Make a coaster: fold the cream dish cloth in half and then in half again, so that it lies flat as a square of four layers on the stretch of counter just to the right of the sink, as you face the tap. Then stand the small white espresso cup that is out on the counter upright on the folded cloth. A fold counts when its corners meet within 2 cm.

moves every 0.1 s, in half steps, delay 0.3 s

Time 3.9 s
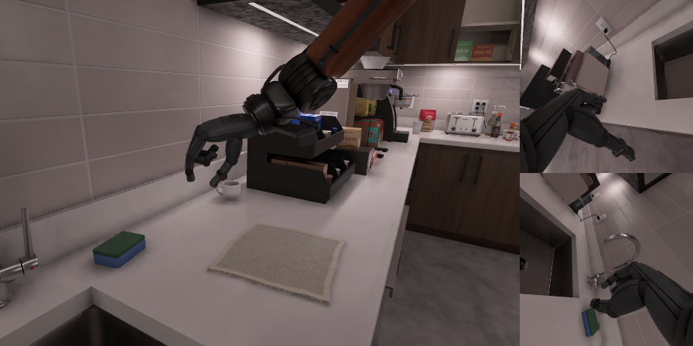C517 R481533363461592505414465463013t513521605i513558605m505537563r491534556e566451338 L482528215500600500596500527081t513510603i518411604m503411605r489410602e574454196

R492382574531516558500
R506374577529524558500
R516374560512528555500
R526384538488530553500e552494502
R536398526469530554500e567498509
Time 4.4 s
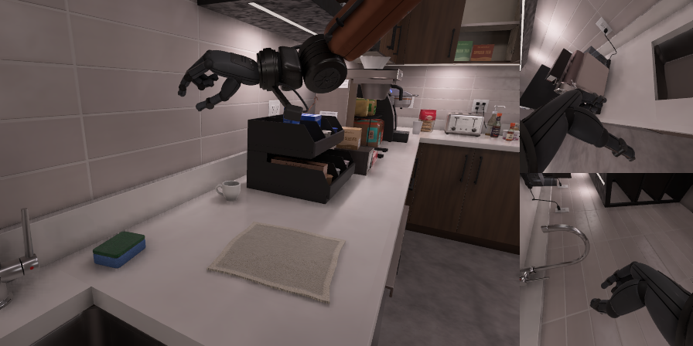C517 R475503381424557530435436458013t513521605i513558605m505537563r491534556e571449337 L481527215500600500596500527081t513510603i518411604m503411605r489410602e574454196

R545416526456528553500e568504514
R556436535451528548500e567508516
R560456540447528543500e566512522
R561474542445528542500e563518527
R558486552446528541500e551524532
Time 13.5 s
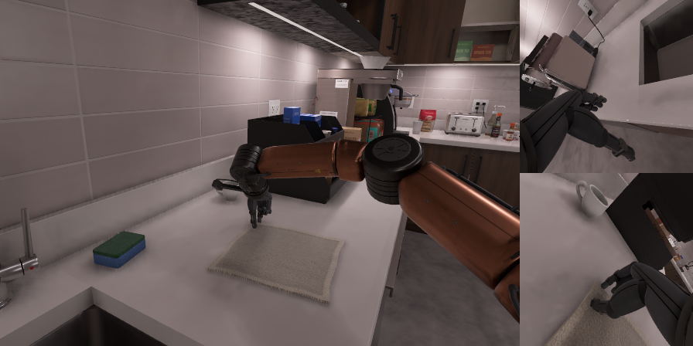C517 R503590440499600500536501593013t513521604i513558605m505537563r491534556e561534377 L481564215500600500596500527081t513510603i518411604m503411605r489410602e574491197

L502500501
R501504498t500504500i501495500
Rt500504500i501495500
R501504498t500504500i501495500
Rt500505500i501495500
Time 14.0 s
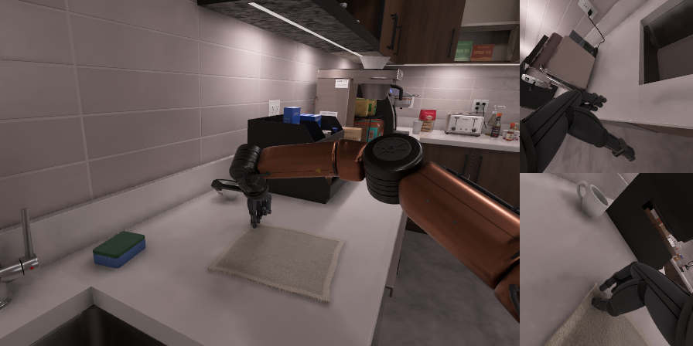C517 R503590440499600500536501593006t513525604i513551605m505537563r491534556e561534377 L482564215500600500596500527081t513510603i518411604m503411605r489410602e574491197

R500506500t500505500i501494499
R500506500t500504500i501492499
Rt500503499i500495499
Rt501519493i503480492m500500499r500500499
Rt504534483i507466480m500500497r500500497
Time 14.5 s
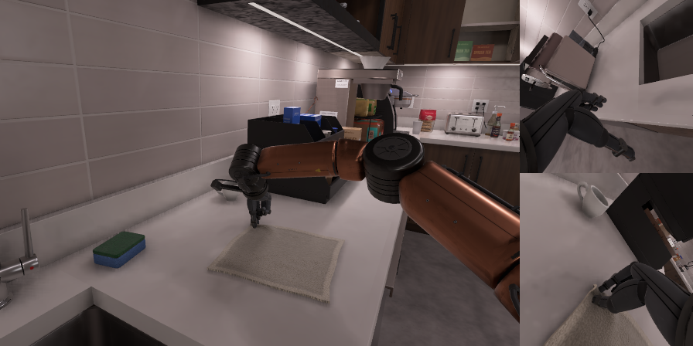C517 R503590439499600500536500593002t513528605i514548606m505537563r491534556e561534377 L482564215500600500596500527081t513510603i518411604m503411605r489410602e574491197

Rt506542473i510460468
R499494495t506540474i510461469m500500497
R496474486m500500497r500500498
R488454470501502498500r500500498
R477446448t506539474m500500497r500500498
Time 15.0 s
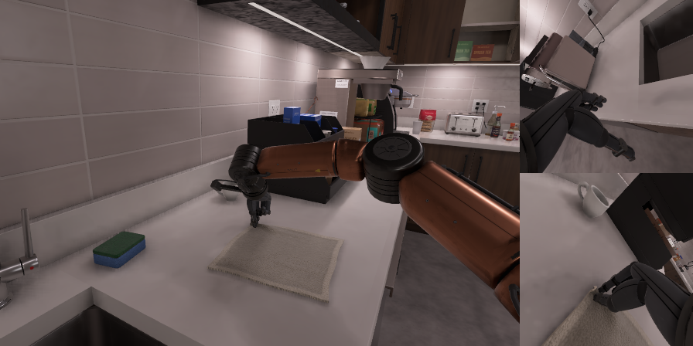C517 R503590439499600500536501593000t514531604i514544605m505537560r491534553e561534377 L482564215500600500596500527081t513510603i518411604m503411605r489410602e574491197

R469454429i510460469r500500498
R464468414m500500497r500501498
R462482406t506540474r500501498
R462490406m500500498r500501498e477478480
R461498408m500501498r500501498e473484479
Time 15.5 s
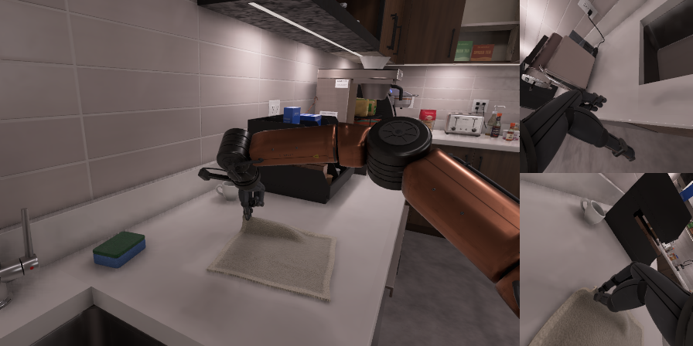C517 R497579426500600500537500593000t514532604i514544606m505537556r491534550e560527374 L482564215500600500596500527081t513510603i518411604m503411605r489410602e574491197

R463504409500502500500
R463508412r500501499
R462510413
R469510426
R478508446
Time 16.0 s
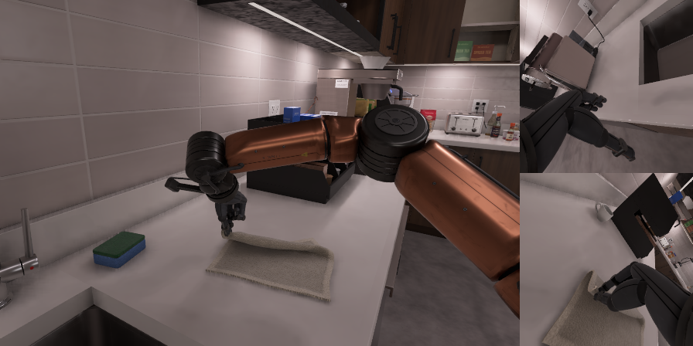C517 R487578400500600500537499593000t514532604i514544606m505538553r491535547e555522368 L482564215500600500596500527081t513510603i518411604m503411605r489410602e574491197

R489504471
R495500488
hold
hold
hold
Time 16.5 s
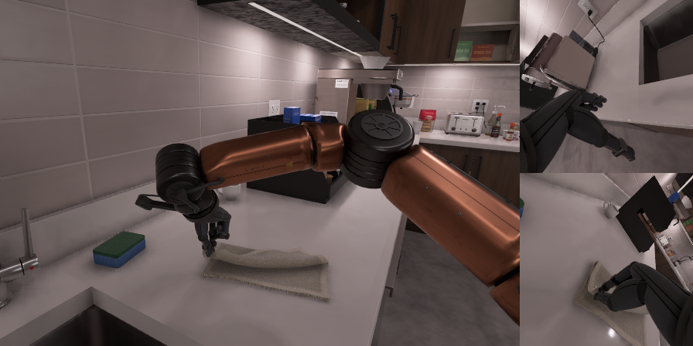C517 R480580385500600500538500593000t514532604i514544606m505538553r491536547e547523365 L482564215500600500596500527081t513510603i518411604m503411605r489410602e574491197

R498502508500488500500
R496508514500478500500
R496518514500480500500
R498526508500486500500
R500532504500492500500
R501530503
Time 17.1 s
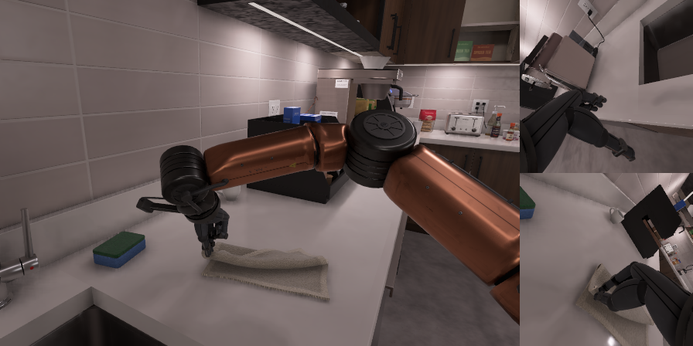C517 R480582387500600500528500596000t514532604i514544606m505538553r491536547e549523366 L482564215500600500596500527081t513510603i518411604m503411605r489410602e574491197

R500516500
Ri510459468
hold
hold
Rt505536477i509463473m500500501
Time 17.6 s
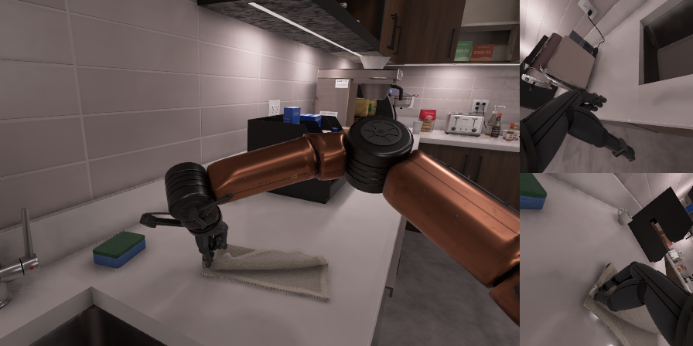C517 R479588388500600500523500597000t514532604i514544606m505538553r491536547e549526368 L482564215500600500596500527081t513510603i518411604m503411605r489410602e574491197

Rt501519491i504480489m500499504r500499503
Rt499497499i500504498m500499507r500500506
Rt499489500i499513499m500501506r500498508
Rt499487500i499514499m500500502
Rt500488501m500500502
Rt500496501i499504501m500500502
hold
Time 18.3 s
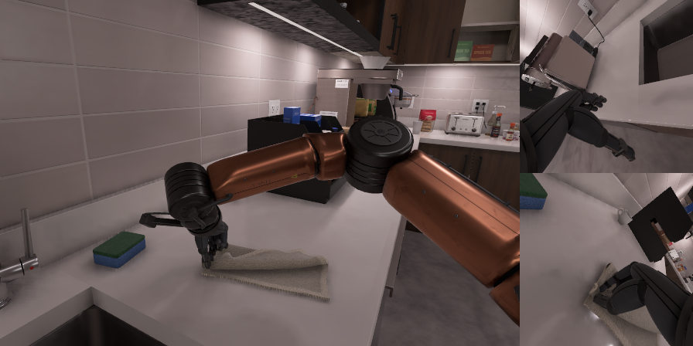C517 R479588388500600500523500597005t513527604i513551604m505537559r491534554e549526368 L482564215500600500596500527081t513510603i518411604m503411605r489410602e574491197

R499490497500496500500t501510499i501496500m500500502
R500472493500490500500t501517496i502488497m500499499r500500498e507476492
R505456491500484500500t500499500i500499500m500499501r501500500
R516448496500480500500r500500501
R539452509498474499500r500500501
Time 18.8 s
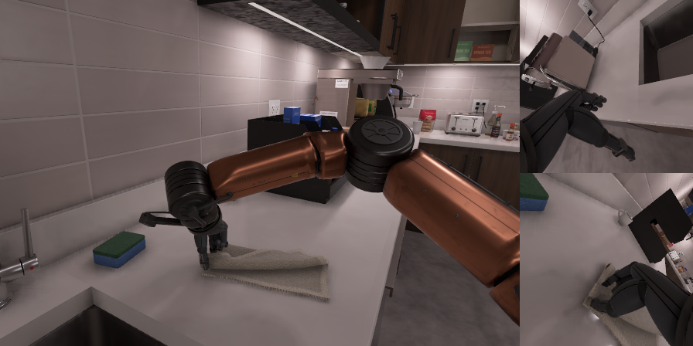C517 R479587387500600500521500598010t513524604i513557605m505537562r491534555e549526368 L481564215500600500596500527081t513510603i518411604m503411605r489410602e574491197

R564462525498470499500
R583470536500470500500t500499500
R588474539500470500500
R591480539500468500500
R593486540498468499500
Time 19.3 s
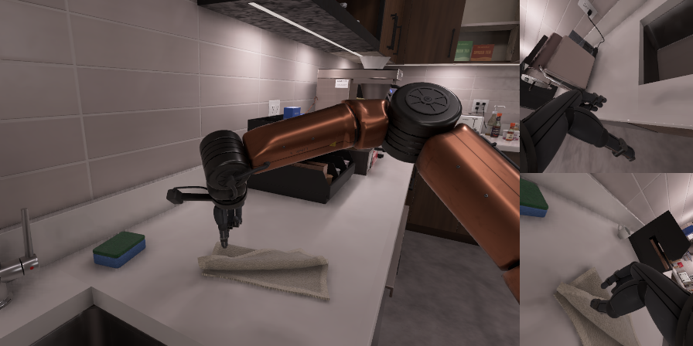C517 R487576389501600500501500600013t513521605i513557605m505536562r492534556e563513367 L481564215500600500596500527081t513510603i518411604m503411605r489410602e574491197

R594492541498468499500
R594498541500470500500e618518504
R594502538500470500500e614534506
R587504534500472500500e604538500
R570504527500478500500e581534496
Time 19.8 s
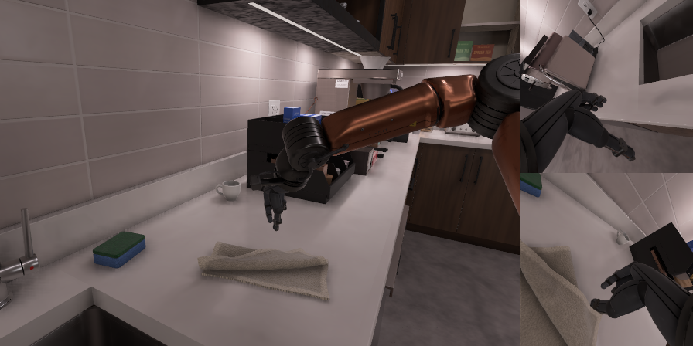C517 R514571401501600500467500594013t513521604i513557605m505536562r492534555e593503363 L482564215500600500596500527081t513510603i518411604m503411605r489410602e574491197

R550504517500484500500e554526494
R528504512498490499500e530516496
Re512508500
R502500501
hold
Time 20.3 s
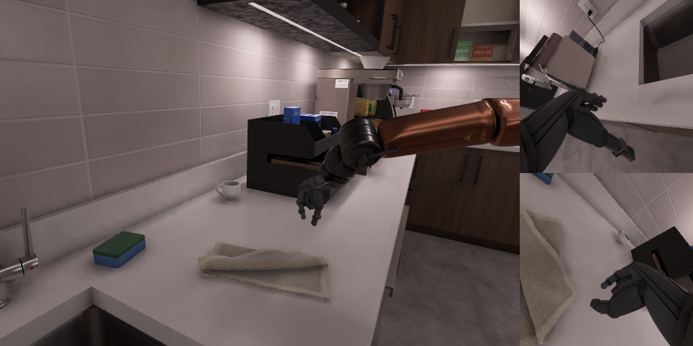C517 R533572408500600500448500585013t513521604i513557605m505536562r492534555e618511363 L482564215500600500596500527081t513510603i518411604m503411605r489410602e574490197

hold
R488516493500506500500
R475534488500510500500
R472548488500510500500
R477554491500508500500e467506520
R487548495e480514518
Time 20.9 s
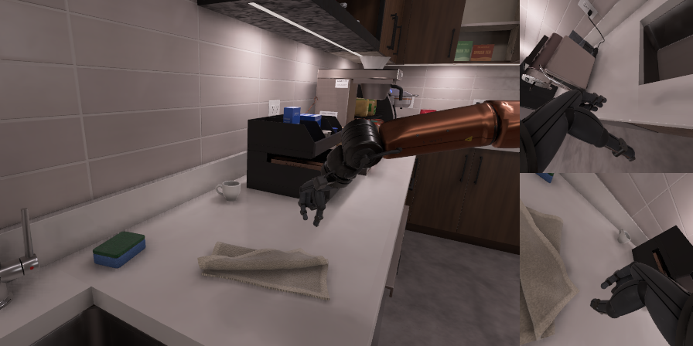C517 R533572408500600500448500585013t513521604i513557605m505536562r492534555e618512363 L482564215500600500596500527081t513510603i518411604m503411605r489410602e574491197

R497536498e492514514
R501520498
hold
hold
hold
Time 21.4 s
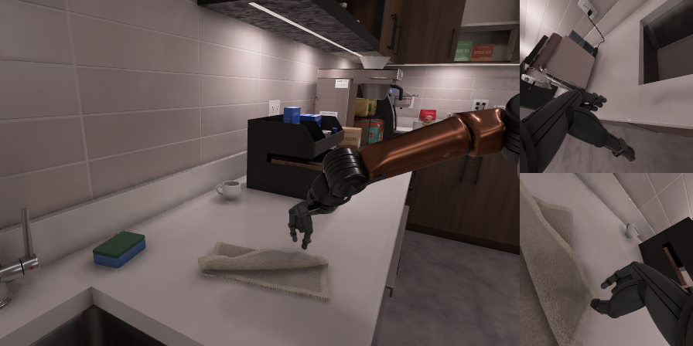C517 R528585406501600500454501589013t513521604i513557605m505536562r492534555e611514367 L482564215500600500596500527081t513510603i518411604m503411605r489410602e574491197

hold
hold
R502498501
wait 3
R500504500
R500514500
R500520500
